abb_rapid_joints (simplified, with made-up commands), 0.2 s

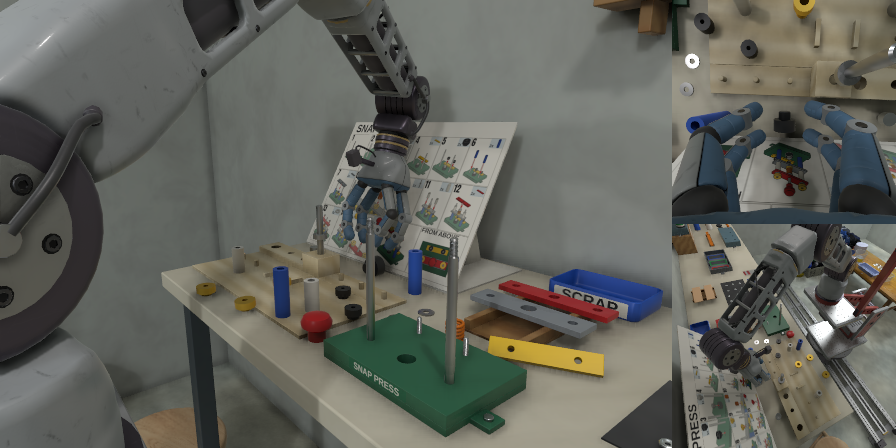R joints -26 52 67 7 78 -70, 850 304 893, -32 -2 -95, -6 100 0, 46, tips 18 -31 146, 18 31 146, -18 31 146, -18 -31 146. Torso joints 374. Camera 325 -316 1104, 57 79 -22, 81 -59 -2
MoveAbsJ [-26.0,52.3,67.1,7.2,78.3,-70.3], v10, fine, tool0;
g_MoveTo 45.8;
Set_thumb [18.4,-30.9,146.4];
Set_index [18.4,30.8,146.3];
Set_middle [-18.4,30.8,146.3];
Set_ring [-18.4,-30.8,146.3];
Set_torso [373.7];

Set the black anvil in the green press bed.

MoveAbsJ [-26.0,52.5,67.3,7.1,77.8,-70.3], v20, fine, tool0;
g_MoveTo 46.1;
Set_index [18.4,31.2,146.3];
Set_middle [-18.4,31.2,146.3];
Set_ring [-18.4,-31.2,146.3];
